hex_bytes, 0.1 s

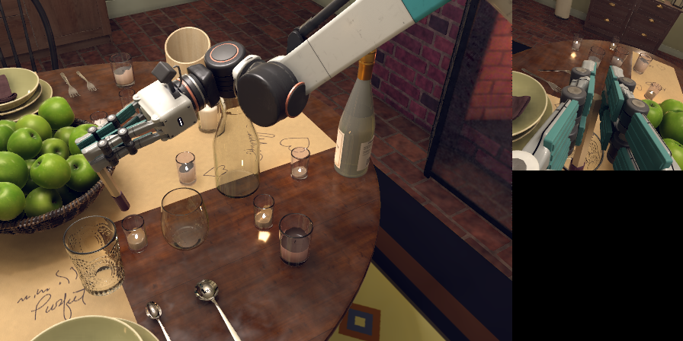R -248 466 606, -80 24 -55, -59 -9 80, 12. Camera 778, 0 64 77, 100 1 0

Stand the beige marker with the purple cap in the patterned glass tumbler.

80F8488FC78181F881FFF
